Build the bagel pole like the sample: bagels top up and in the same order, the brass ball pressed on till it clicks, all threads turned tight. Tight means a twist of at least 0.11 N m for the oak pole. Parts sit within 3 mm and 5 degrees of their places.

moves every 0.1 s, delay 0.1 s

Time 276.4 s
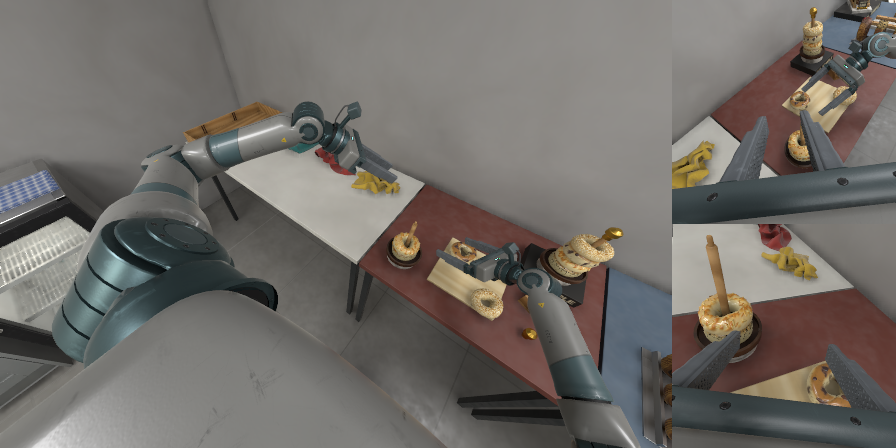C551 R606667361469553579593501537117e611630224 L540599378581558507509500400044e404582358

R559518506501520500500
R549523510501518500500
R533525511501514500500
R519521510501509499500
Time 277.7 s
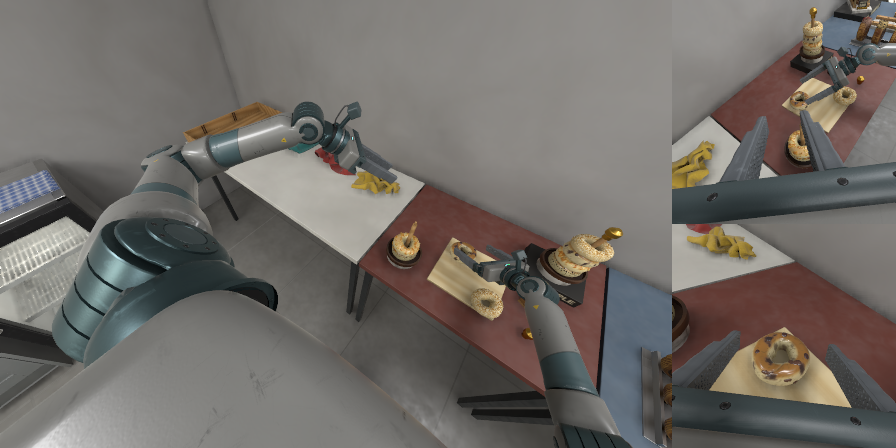C551 R629681367491551585599500510117e606631231 L540599378581558507509500400044e404582359

R498524512
R499520510
R500516508
R499513505
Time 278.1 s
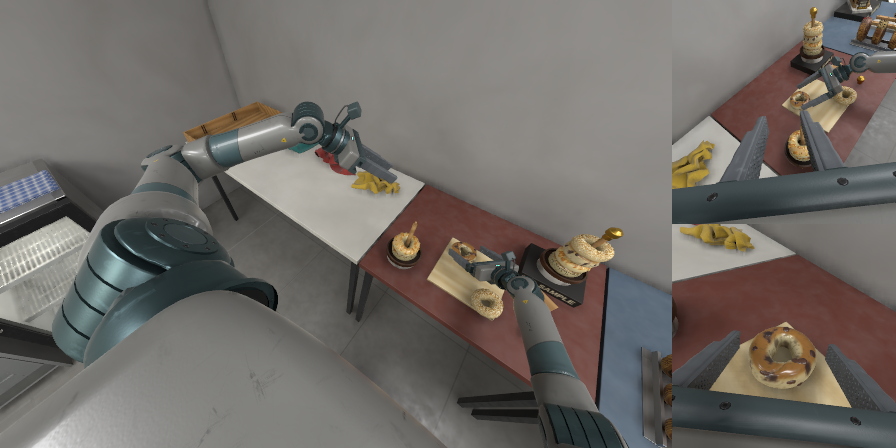C551 R628688371492551585600500510117e603630237 L540599378581558507509500400044e404582358

R500508503
hold
hold
R500499498500500500467
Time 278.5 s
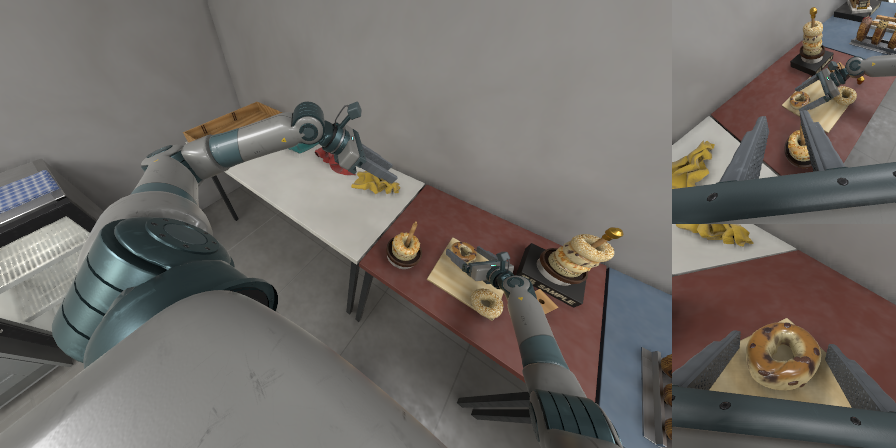C551 R628692373492552585600500510117e601629241 L540599378581558507509500400044e404582358

hold
hold
hold
hold
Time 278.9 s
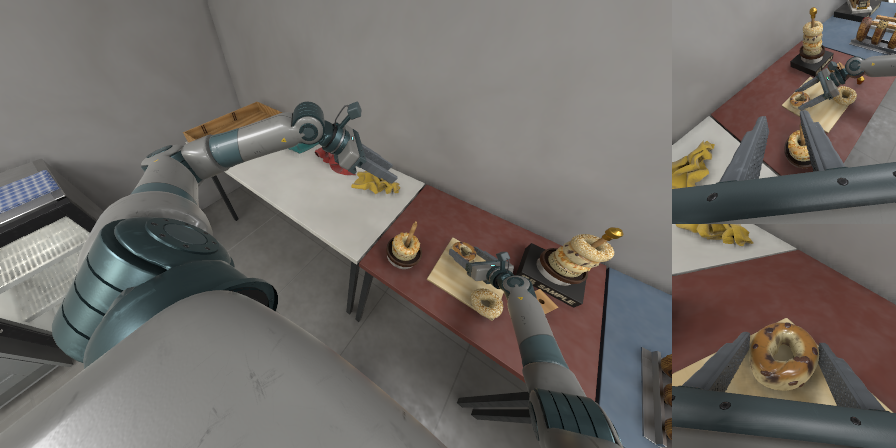C551 R628692373492552585600500510089e601629241 L540599378581558507509500400044e404582358

hold
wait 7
R499498498
hold
R499492498
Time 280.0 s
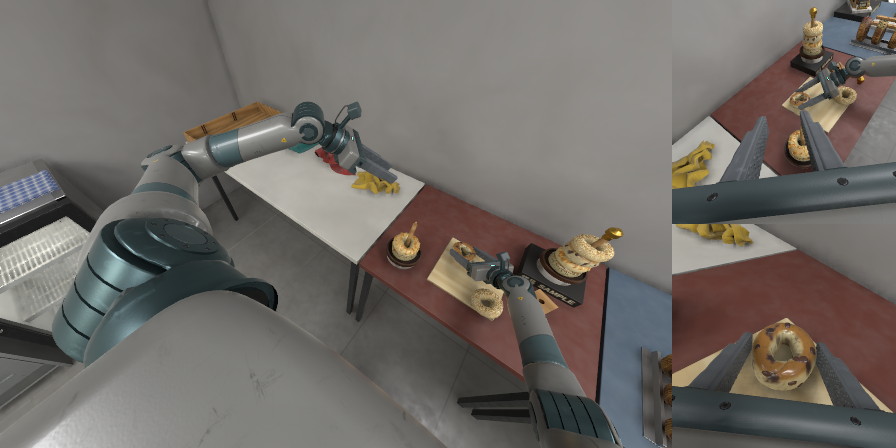C551 R628692373492552585600500510085e601629241 L540599378581558507509500400044e404582358

R499483498500499500496
R497468498500496500509
R493454498501491500500
R487443498501487500500
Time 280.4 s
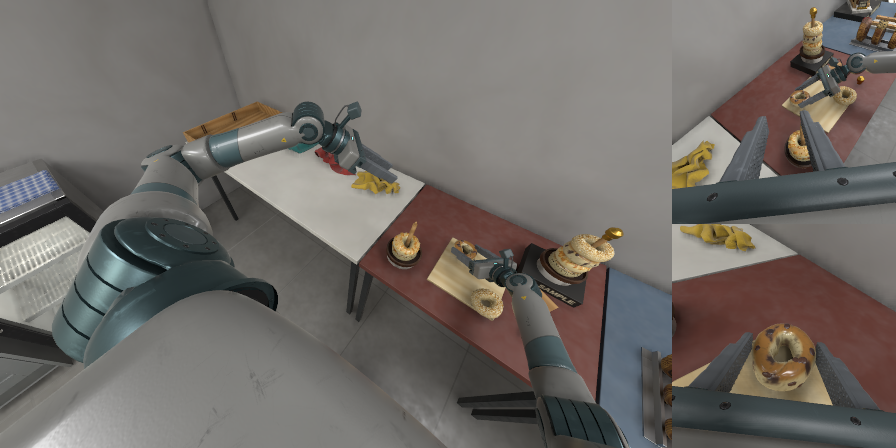C551 R627686372490552585599500512084e603629239 L540599378581558507509500400044e404582358

R480437497500483500500
R473435496500480500500
R468435496500477500500e520478509
R464438496500476500496
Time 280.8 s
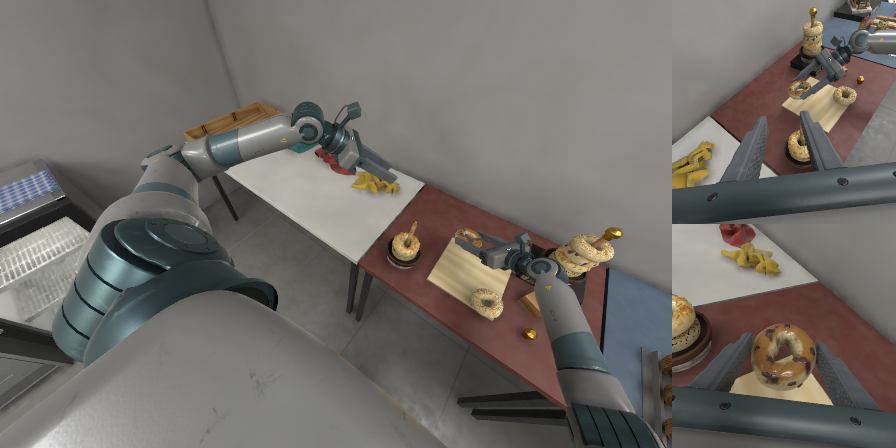C551 R619663372471552580594499534085e613623236 L540599378581558507509500400044e404582358

R460440496501475501509
R457445495501477501500
R455451495500478501497
R457460495500482500509
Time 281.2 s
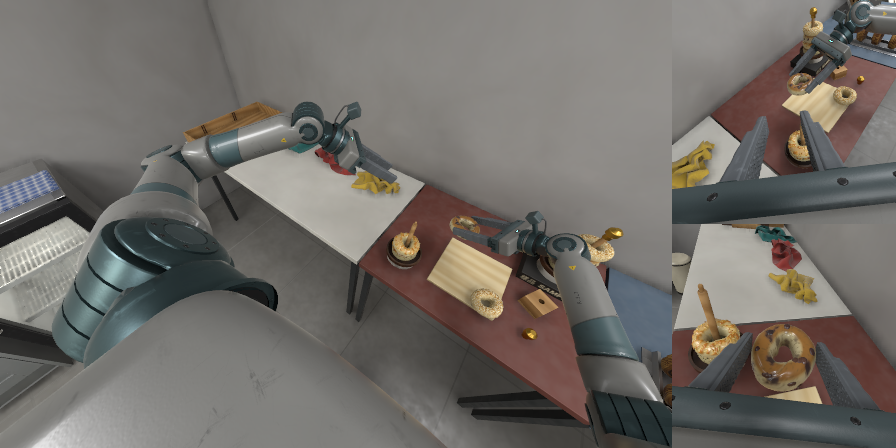C551 R608647371453552572584500555085e617617240 L540599378581558507509500400044e404582358

R464471497500487500509
R474483497500492500497
R486491498501496501509
hold
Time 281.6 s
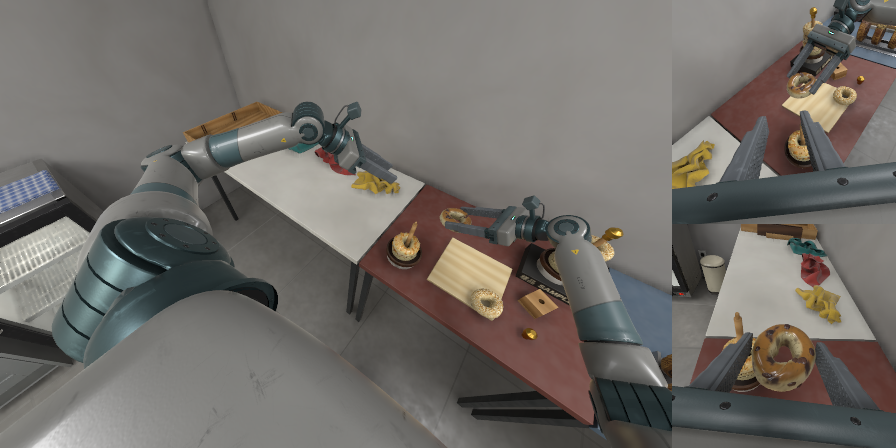C551 R596638371443552564575500567084e618613244 L540599378581558507509500400044e404582358

R499498498
hold
hold
hold
R500499498500500500509
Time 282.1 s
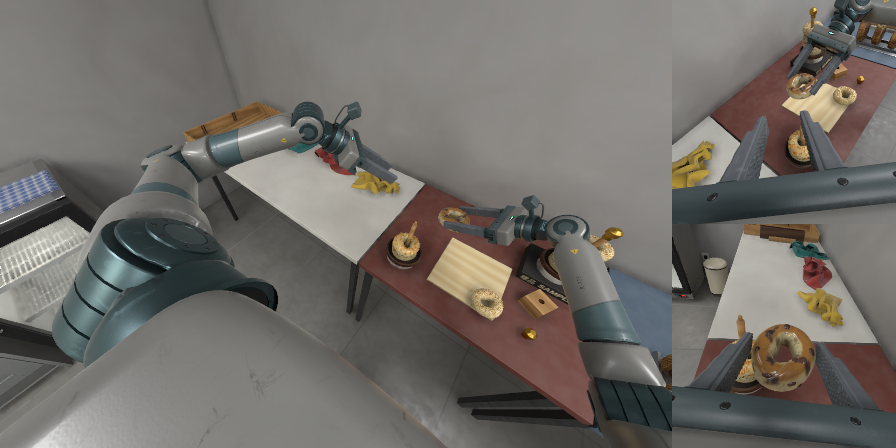C551 R595638371442551564574500567084e618613244 L540599378581558507509500400044e404582358

hold
R500498498500500500509
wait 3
R491498499500500500509
R480498500
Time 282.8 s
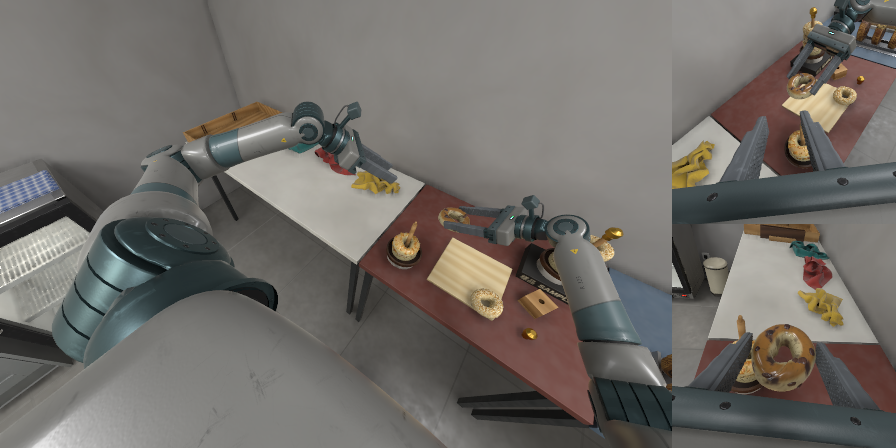C551 R595638371442551564574500567084e618613244 L540599378581558507509500400044e404582358

R465497501
R454497502
R445497502500500500509e482513506
R443499503e479514507
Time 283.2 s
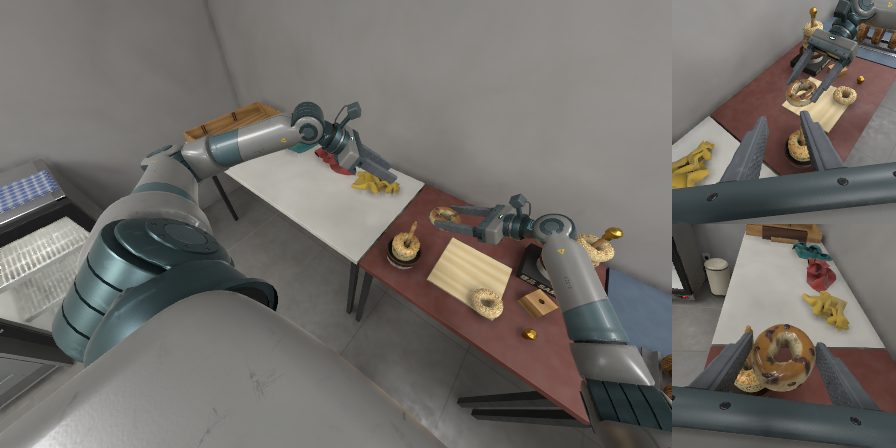C551 R586637371443552564574500567085e615615244 L540599378581558507509500400044e404582358

R450505502
R461512501
R477526500500500500509
R489541499
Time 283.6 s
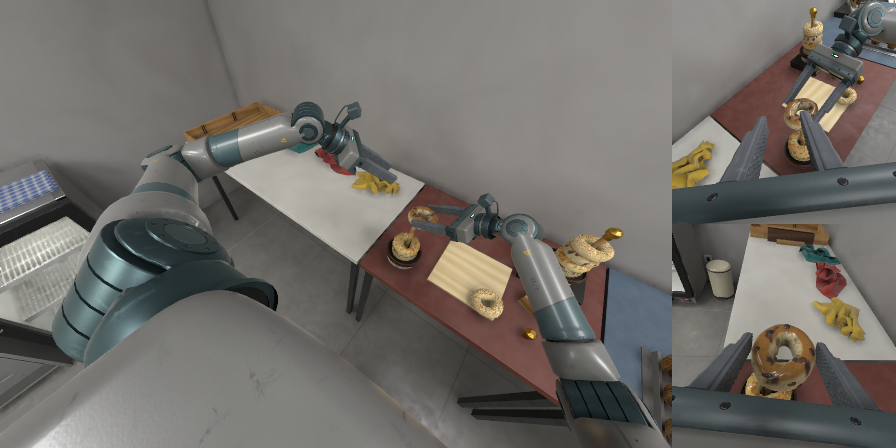C551 R569639373443552564574500567085e610620246 L540599378581558507509500400044e404582358

R497551499
R499554498
R500548498501500500500
R500540498501500500509
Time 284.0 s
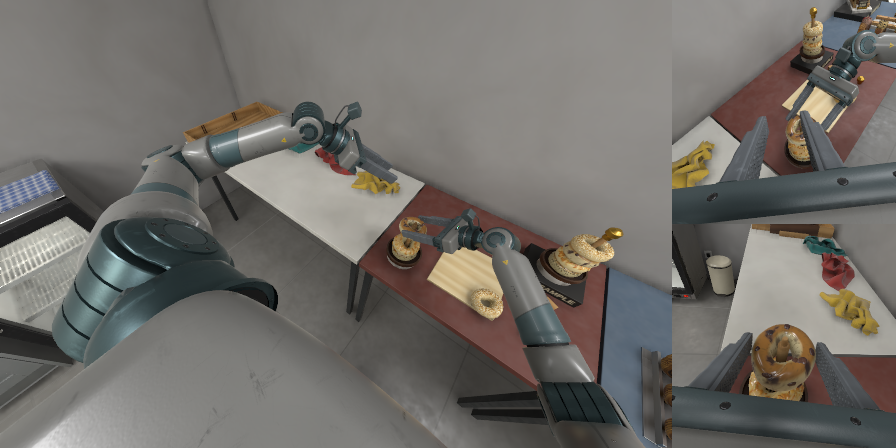C551 R566657373443552563574500567085e603626245 L540599378581558507509500400044e404582358

R501529498
R500521498
R500512498
hold
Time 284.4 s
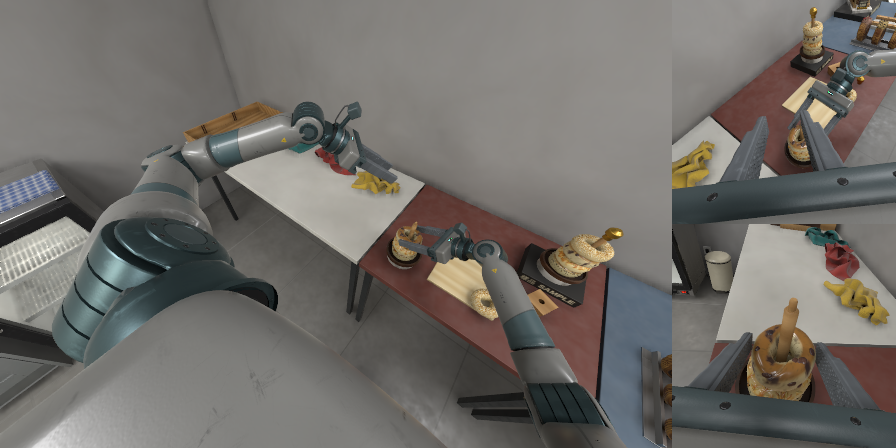C551 R566667373442551564574500567085e600628245 L540599378581558507509500400044e404582358

R501501498500500499509
hold
hold
R500498499500500500500
